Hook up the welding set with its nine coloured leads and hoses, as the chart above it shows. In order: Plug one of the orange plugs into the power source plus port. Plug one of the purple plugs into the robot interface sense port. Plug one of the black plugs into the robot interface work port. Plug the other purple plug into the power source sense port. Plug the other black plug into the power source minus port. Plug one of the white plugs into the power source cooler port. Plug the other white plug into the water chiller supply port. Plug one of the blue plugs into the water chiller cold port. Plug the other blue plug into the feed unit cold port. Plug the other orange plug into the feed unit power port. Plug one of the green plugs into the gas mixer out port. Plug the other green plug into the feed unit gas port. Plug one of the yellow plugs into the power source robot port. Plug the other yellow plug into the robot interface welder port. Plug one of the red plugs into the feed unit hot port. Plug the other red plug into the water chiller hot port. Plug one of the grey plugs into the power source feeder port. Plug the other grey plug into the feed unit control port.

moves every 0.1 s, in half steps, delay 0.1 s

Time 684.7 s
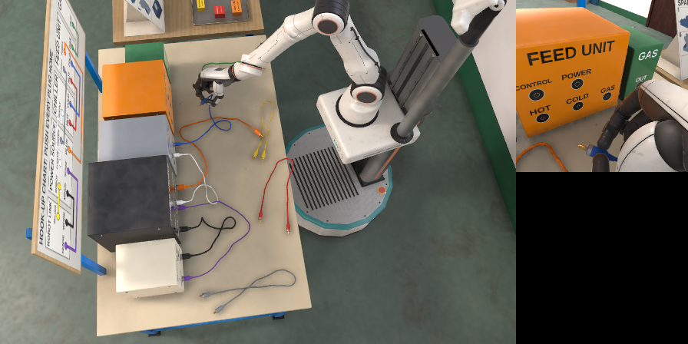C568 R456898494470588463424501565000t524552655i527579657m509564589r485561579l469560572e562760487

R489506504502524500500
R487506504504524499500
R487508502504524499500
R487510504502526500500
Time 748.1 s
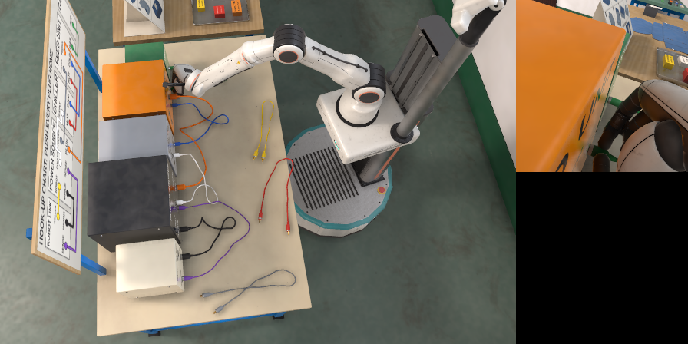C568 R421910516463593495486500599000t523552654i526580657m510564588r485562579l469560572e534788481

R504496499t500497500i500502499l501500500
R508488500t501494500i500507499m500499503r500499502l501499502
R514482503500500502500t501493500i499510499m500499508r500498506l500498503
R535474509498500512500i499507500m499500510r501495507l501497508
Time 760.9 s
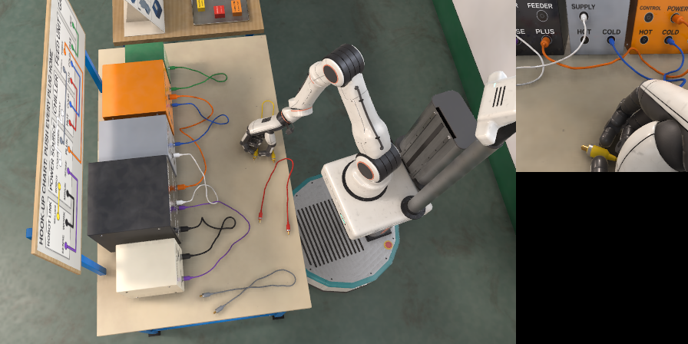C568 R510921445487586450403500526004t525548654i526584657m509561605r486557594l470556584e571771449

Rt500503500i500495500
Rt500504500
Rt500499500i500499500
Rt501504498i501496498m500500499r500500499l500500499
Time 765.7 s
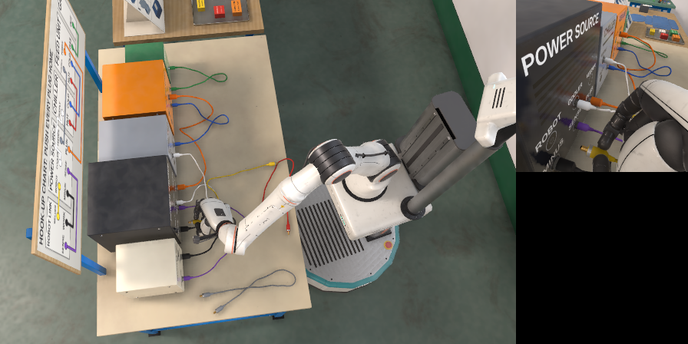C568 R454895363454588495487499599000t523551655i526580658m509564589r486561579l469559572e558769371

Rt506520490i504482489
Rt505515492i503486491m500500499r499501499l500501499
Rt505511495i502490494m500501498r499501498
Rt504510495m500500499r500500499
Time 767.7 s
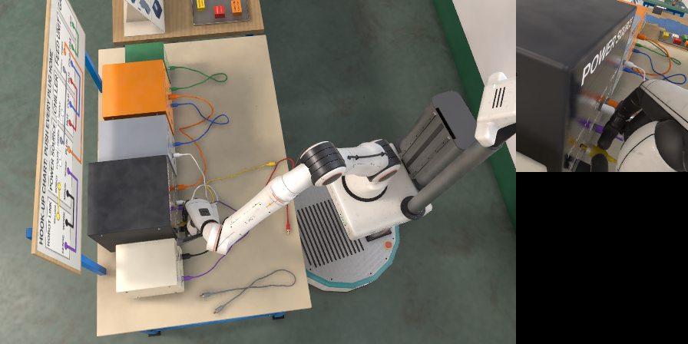C568 R445894361462592492481500598001t525550655i526580657m509565588r485561579l468559572e552773371

hold
R502498500
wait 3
R502498500500498502500
R500496500499498504500
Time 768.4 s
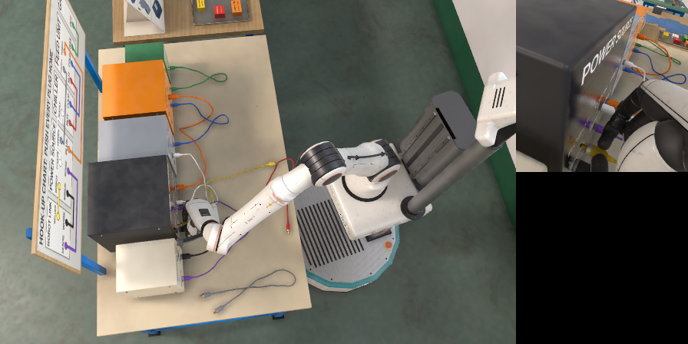C568 R445894361462592492481500598001t525550655i526580657m509565588r485561579l468559572e553773371

R496496499499498504500
R494496499
R496498501
hold
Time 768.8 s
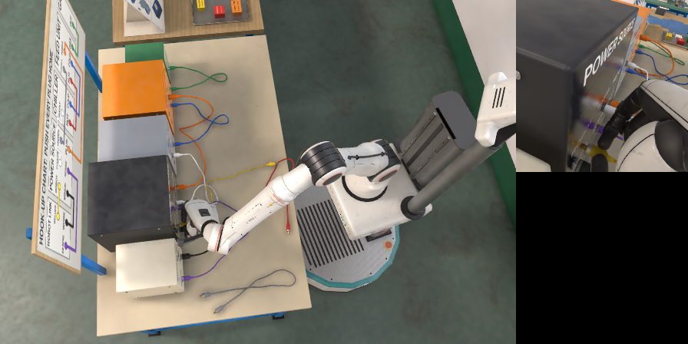C568 R444894361460591492479500598001t525550655i526580657m509565588r485561579l468559572e553773371

hold
hold
hold
R500498500t502511495i501490495m500500501
R496498497t503513494i502488494
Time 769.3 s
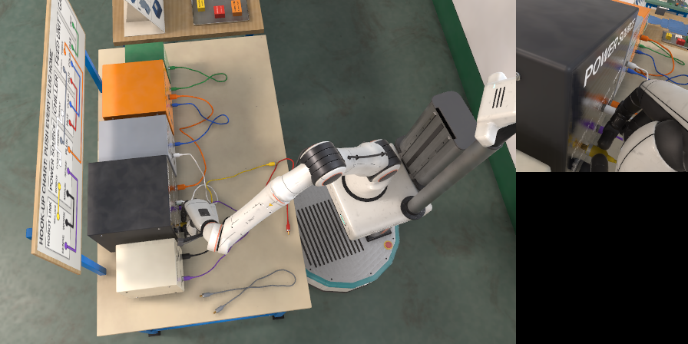C568 R444894361460591492479500598001t525550655i526580657m509565588r485561579l468559572e553773371

R493496496t503516492i503486492
R491496496t503517491i503484491
R489496494t504519490i504482489
R489496494t504521489i504480488
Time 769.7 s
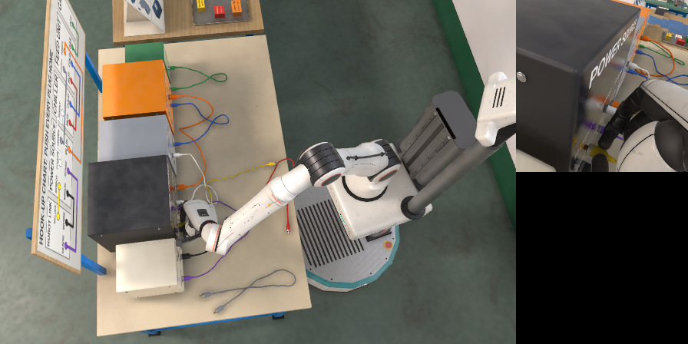C568 R443894361461592492480500598000t525551655i526580657m509565589r485561579l468559572e552774371

R487494493
R485494493
R485494493
hold
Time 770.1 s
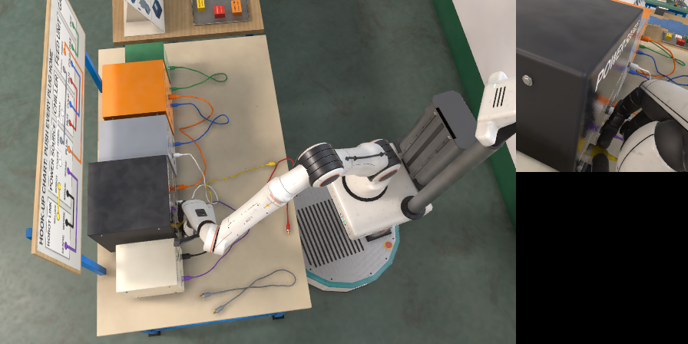C568 R441894361461592492480500598000t524552655i527581658m509565589r485561579l468559572e551775371

hold
R493496493t504515493i502484491
R495496493t501505498i500494498
R497494493t500499500i499500500l500500501
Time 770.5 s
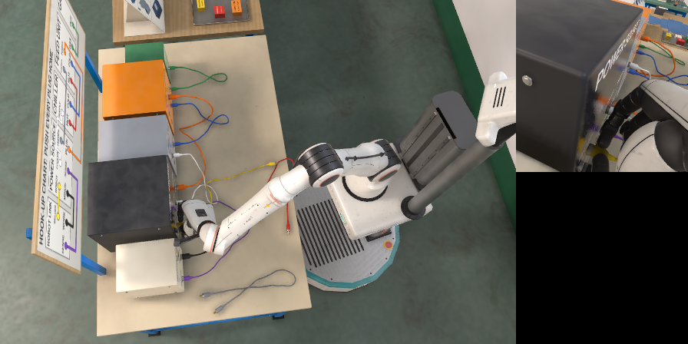C568 R441894361461592492480500598000t525552655i528581658m509565589r485561579l468559572e551775371

Rt500498500i499501500l500500501
R499496496t500497500i500502500l501500500
R502496498t500497500i501502499l501500500
R506490501t500494500i500506499m500499502r500499502l501499501
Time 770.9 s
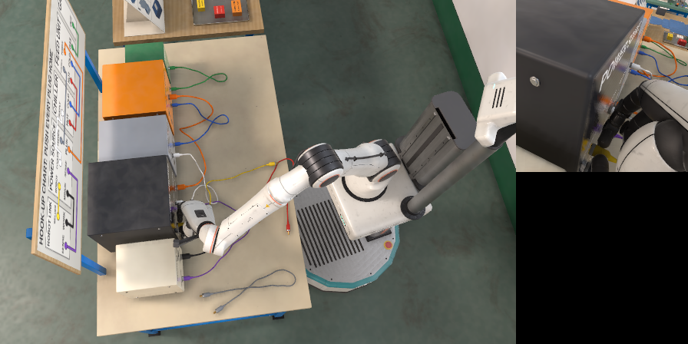C568 R441893360460591492480500598003t524550655i527584658m509565589r485561579l468559572e551775371

R513482505500502502500t500492500i498509498m500499508l500500504
R535474511498508508500t500494500i498507499m500499508r501497508l501499505
R554472517497514514500i498503500m500500508r500498505l502497508
R552476514498510510500i499499500m500499508r500498509l502497507
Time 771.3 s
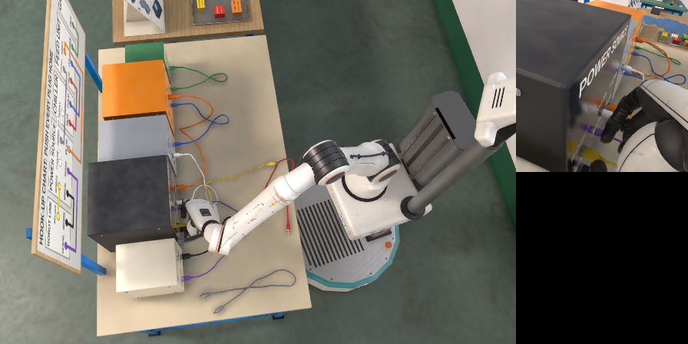C568 R445889361456590492483500599014t524542655i525592657m509563597r486559584l468558577e554771372

R541480510m500499507r500499507l500500504
R521488506m500499505r500499506l500500503
Rr500500503
hold
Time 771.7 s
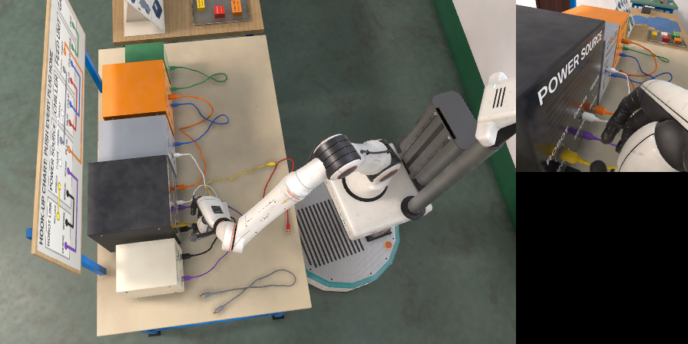C568 R452886362453588493486500599013t524542655i525591657m509562604r486557593l469557583e561766373

R502500500500502500500l501499501
R502498500
hold
R503496505500498500500
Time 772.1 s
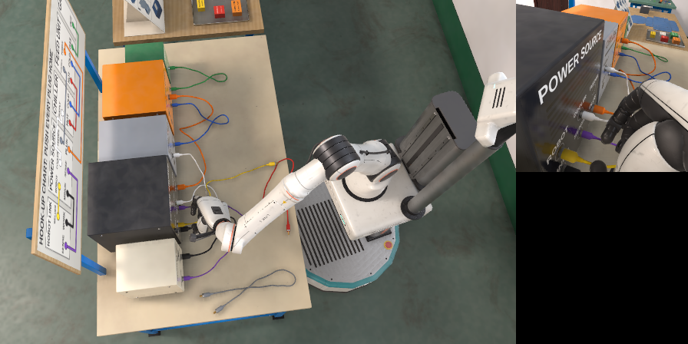C568 R452886362453588494487500599013t524542655i525591657m509562605r486557593l470555584e560766373

R516492511500490500500
R529486518500478500500
R537486530500462500500
R539490538500450500500
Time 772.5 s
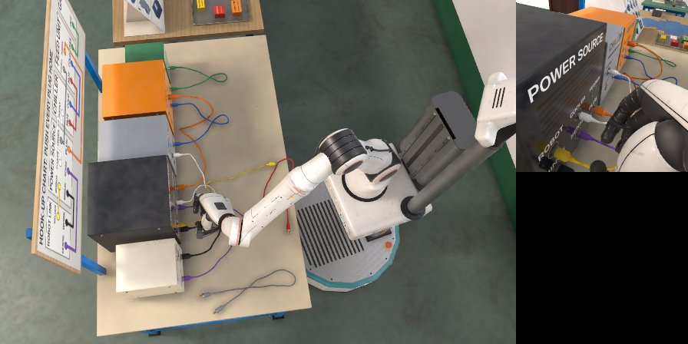C568 R456885364454588489476500597013t524542655i525591657m509562605r486557593l470555584e564762376

R539496540498448500500
R535498538498452500500
R530500534500458500500
R525500529500462500500
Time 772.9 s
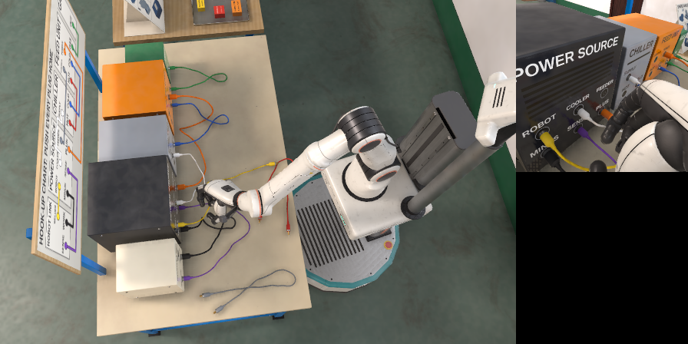C568 R464884371462588473442500581013t524542655i525591657m509562605r486557594l470555584e575754387

R521502527498468502500
R518500522498474502500
R516502520498476500500
R513500517500478500500
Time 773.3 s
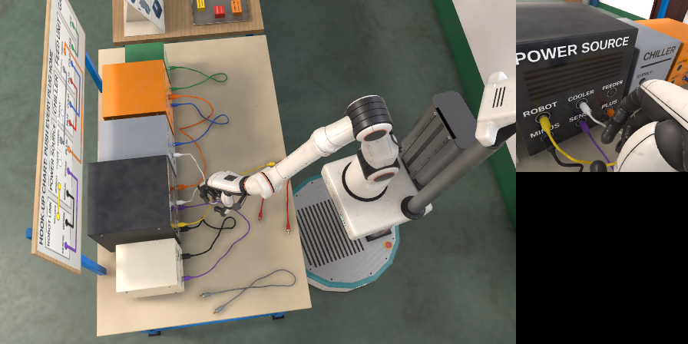C568 R469885376469588464424500565013t524542655i525591657m509562605r486557594l470555584e580751394

R511502516500482500500
R509500514498484502500
R510500512498484502500
R510500512500482500500
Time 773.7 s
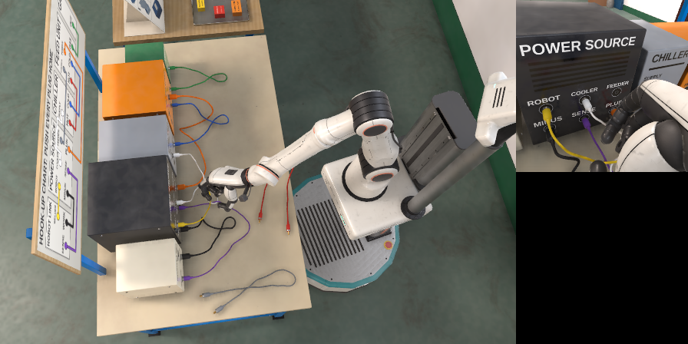C568 R472885379474588460416500554013t524542655i525591657m509562605r486557594l470555584e581750397

R510500512500482500500
R510500512500484500500
R512502513498482500500
R514502513498480500500
